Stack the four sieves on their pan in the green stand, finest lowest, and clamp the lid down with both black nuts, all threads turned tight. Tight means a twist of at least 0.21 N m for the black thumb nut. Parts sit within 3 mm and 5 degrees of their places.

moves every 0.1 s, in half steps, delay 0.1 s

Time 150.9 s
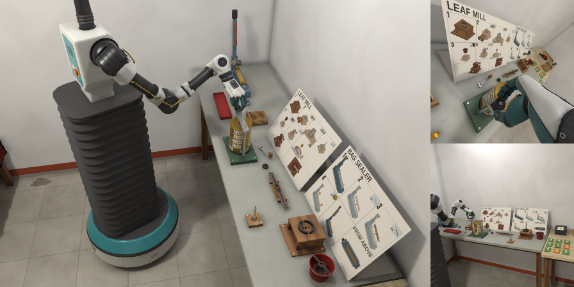C540 R527748615501600500566499425034t515522624i524570625m506571626r491540562l479540556e442732605

Rr500501503
R499498503501476502500r500500502l500500501
R499498503501432502500i499500500
R497498499500396500500r499500502l500499501
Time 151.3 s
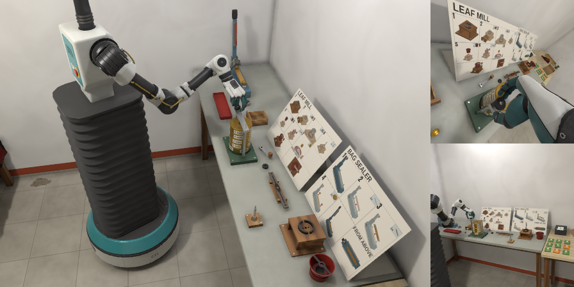C540 R527748616500600500579500438039t515520624i524573625m506573625r491540565l479540558e441734602

R497496497499382498500t500501500
R497494497499378498500
R498494501500380500500
R496496502500384500500t500505500i500495500m500495500l501500501
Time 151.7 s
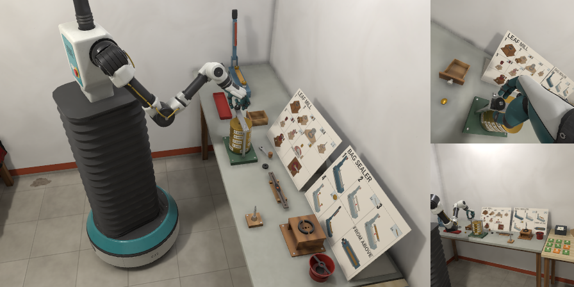C540 R527748615500600499599500514038t515521624i523573625m506573625r490540566l478539559e440739583

R497496503501384502500
R496496502501400502500t500505500i500495500m500495500
R496494502503440501500t500504500i500495500m500495500
Rt500499500i500495500m500495500
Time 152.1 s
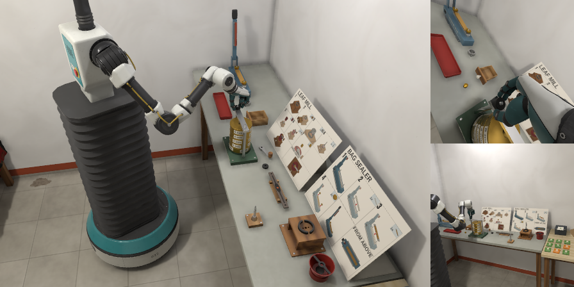C540 R527748615500600499571501570028t516525625i523567626m506567626r490540567l479539560e447733565

R496496502502498499500i500495500m500495500
R498496501500520500500t500504499i500498499m500498499
R498498501500560500500t501518495i499492497m500493496r500500498l500500498
R496498500500596500500t503530490i498487495m500487494r500500497l500500497
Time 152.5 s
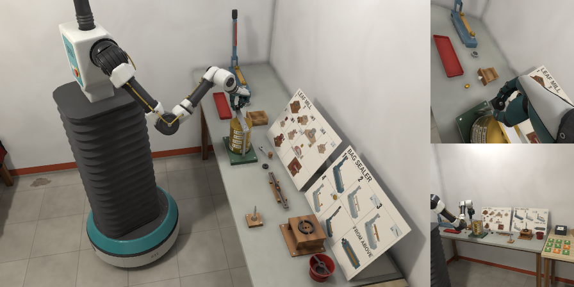C540 R527748615500600499581500559025t515525624i524564625m506565625r490540566l479539560e445735568

R496496502501614497500t504534487i498485495m499484493l501500497
R496496502499616498500i498485495r500500497l501501497
R498496501500618500500r500500497
R498496501498618501500t506531488l500500498
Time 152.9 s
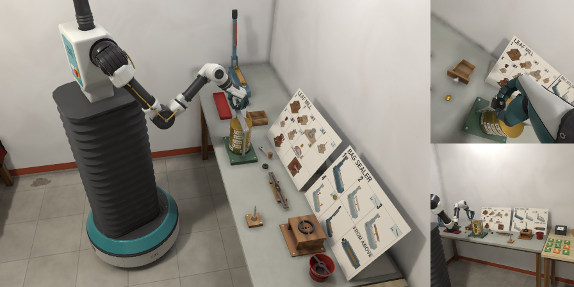C540 R527748615500600501599500487021t513528624i524564625m505564625r490540562l479540556e439739590

R498496501498618501500m500484493r500500497l500500498
R496496502497604499500
R496494502497570499500r500501497l500501498
R496494500497534499500t504519494i498491497m500490496r500500499l500500499
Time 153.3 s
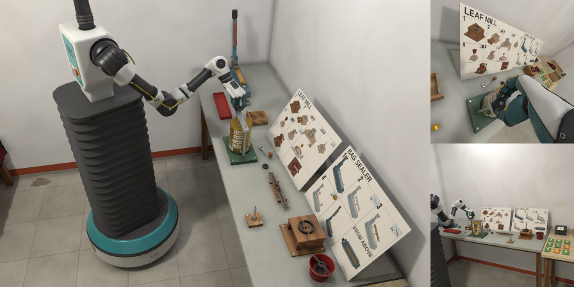C540 R527748615500600500570499428021t513528624i524564625m505565625r490540560l479540554e442733604

R496494500500512500500t501503499i500498499m500498499r500500501l500500501
Rt500498500i500502500m500502500
Rt500496500i500504500m500503500
Rt501493500i500507500m500507500r500500501l500500501
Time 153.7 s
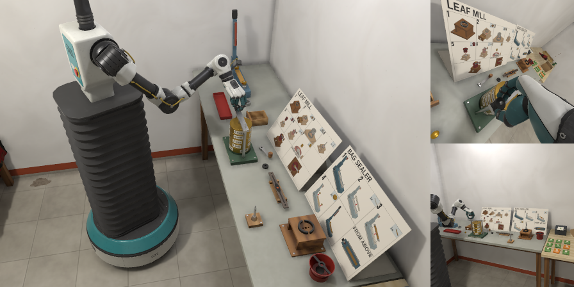C540 R527748615500600500566500425026t513526624i525566625m506567625r490540560l478540554e442732605

Rt502493500i499508500m500507500r500500502l500500502
Rt502496500i499505500m500505500r500501503l500500503
R498498501r500501503
Rm501500500r500500502
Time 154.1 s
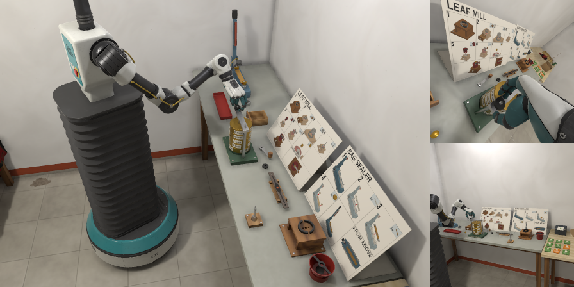C540 R527748615500600500566500425039t515520624i524573625m506573625r490541563l478540557e442732605

Rr500500502l500500501
Rr500500502
Rr500500502l501500501
hold
hold
Rl500499501
hold
R497496499
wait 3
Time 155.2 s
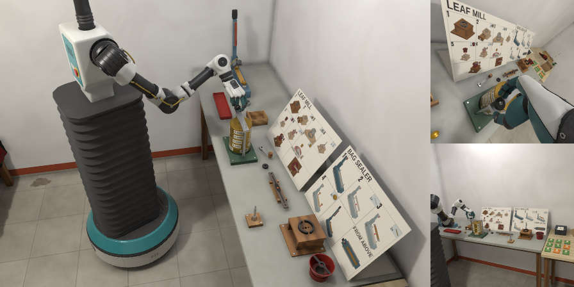C540 R527748615500600500566500425039t515520624i524573625m507573625r490540566l478539559e442732605

R498496501500462500500
R498496501500424500500
R497496497500400500500
R497496497500398500500
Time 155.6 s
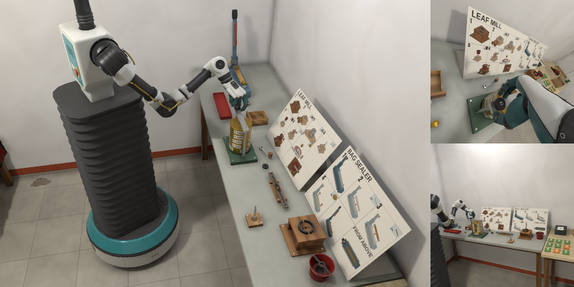C540 R527748615500600500590500457039t515520624i524573625m507573625r490540566l478539559e439737598

R497496499500398500500
R497496503500398500500
R497496503500398500500
R496496502502398499500t500504500i500496500m500495500
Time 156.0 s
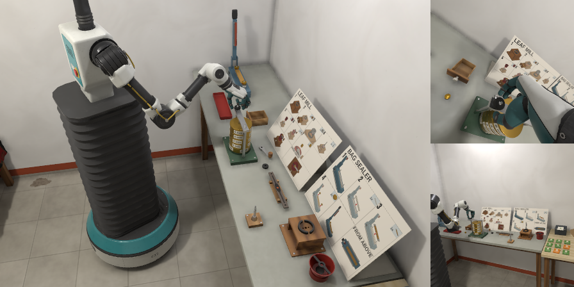C540 R527748615500600499597500524039t515520624i524573625m507573625r490540566l478539559e441739580

R498496501502396499500
R497496499503404501500m500495500
R498496501503436501500t500503500i500496500m500495500
R496496502503470501500i500496500m500495500
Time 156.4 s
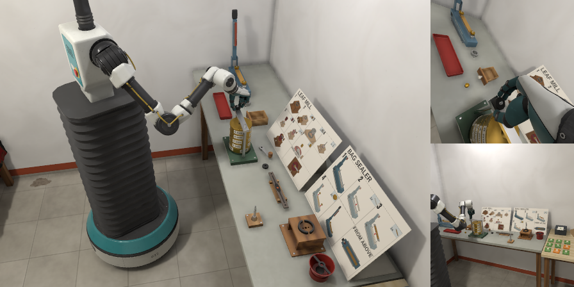C540 R527748615501600499566500575030t515524624i524569625m507567625r490540566l478539559e448732563

R497496503501496502500t500502501m500495500
R496496502500512500500t500503501i500496501m500501500
R496496502500548500500t500500501i500501500
R496498500500586500500t501511497i499495498m499493497r500500499l501500499
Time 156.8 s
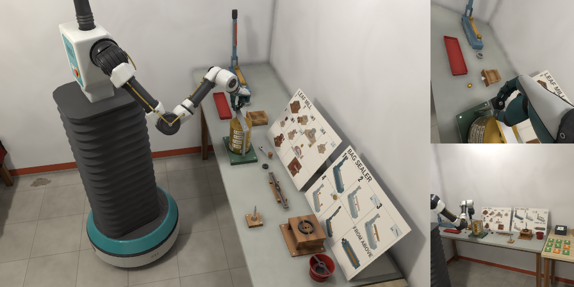C540 R527748615500600499572500569027t515525625i524566626m507567626r490540566l478539559e447733564

R496498502500612500500t502522492i498490496m499487495r500500497l501500497
R498498501499618498500t504532487i498484495m499482493
R498496501499620498500t504530488r500500497
R497496499499622498500t505530488i498484495m500483493r500500497l501500498
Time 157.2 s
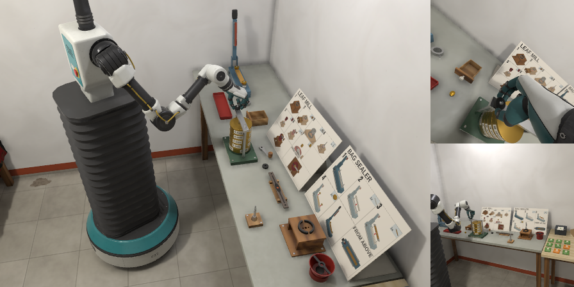C540 R527748615500600500600500500021t513528624i524564625m506564625r490540563l479539557e439739586

R497496499498622501500l501501498
R497496499498622501500t507530488m499482492r500500497l500501498
R497494499497592499500t508531488r500500497l500500498
R496494500497552499500t509527490i497488496m498484493l500500498
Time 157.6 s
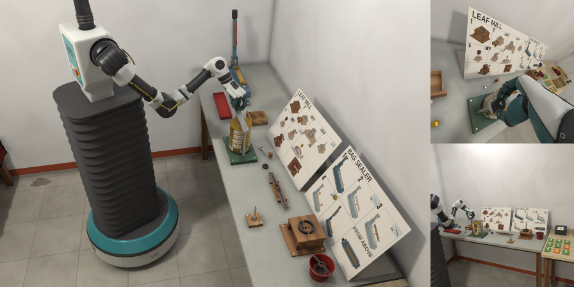C540 R527748615500600500573500431021t508529623i525563625m506564625r490540560l479540554e441734603

R496494500500522500500t506511498i499496499m500494498r500501500l501500500
Rt503499500i500501500m501501500r500500502l500500501
Rt503497500i500504500m501503500
Rt502495500i500505500m501505500l500500501
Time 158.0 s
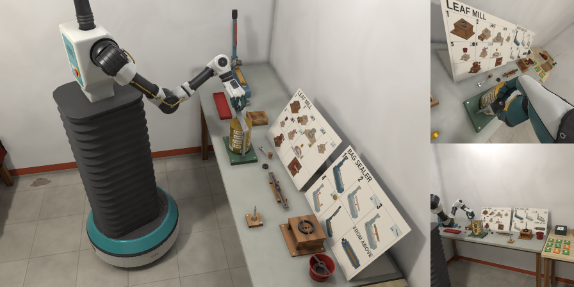C540 R527748615500600500566500425024t508527623i525565625m507566625r491540561l479540554e442732605

Rt504493501i500509500m500509500r500500502l500500502
Rt505494501i499507501m500506500r500500503l500499504
Rt504497501m499503500r499501503
Ri499501500r500500502
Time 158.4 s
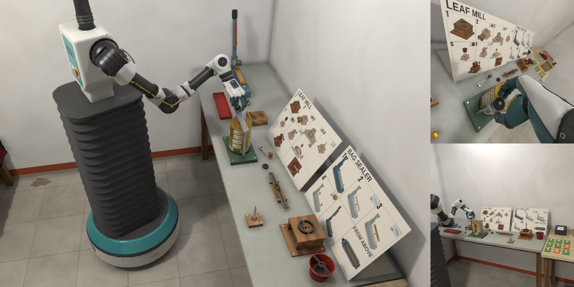C540 R527748615500600500566500425039t514520624i525573626m507573625r490540564l479539558e443732605

Rt501501500r500500502l500500502
hold
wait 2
R498498501500464500500
R498498501500430500500t501505500i499496500m500495500
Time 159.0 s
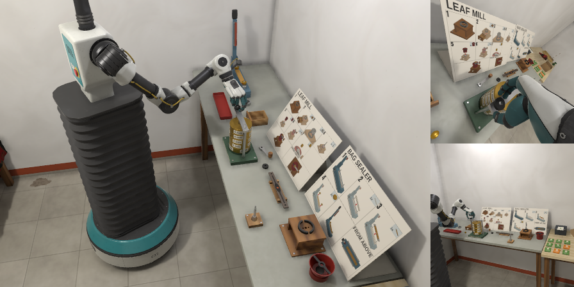C540 R527748615500600500571500429038t514521624i524573625m507573625r490540566l478539560e442733604

R497496497500410500500
R497494497499416498500i500496500m500495500
R496496500499440498500t500504500i500496500m500495500
R497498503500470500500t500499500i500496500m500495500
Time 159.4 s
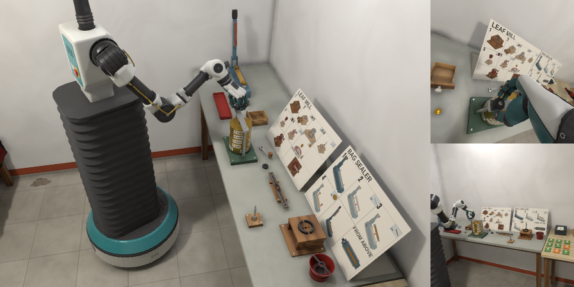C540 R527748615500600499597499476028t515525624i524568625m507567625r490540566l478539560e438738593

R497496503500488500500i500496500m500495500
Ri500496500m500499500
R496498502500500500500t500501500i500501500m500499499
R496498502502508499500t501513497i499495498m500493497r500500499l500500499
